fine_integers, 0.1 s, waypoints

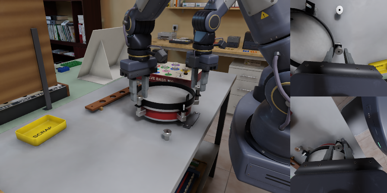R 320 -60 105, -1 0 -100, -87 50 1, 34. L 458 127 105, 0 0 -100, 34 94 0, 34. Base. Camera 142 644 369, 45 -79 -40, -87 -50 1
31959,-5991,10517,15673,-27157,-42,3373,45798,12736,10543,-5452,-30903,-46,3416,0,0,0

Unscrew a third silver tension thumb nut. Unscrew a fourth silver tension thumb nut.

31918,-6005,10522,11608,-29124,-62,3373,45809,12710,10522,-9795,-29818,-39,3416,-35,-6,2
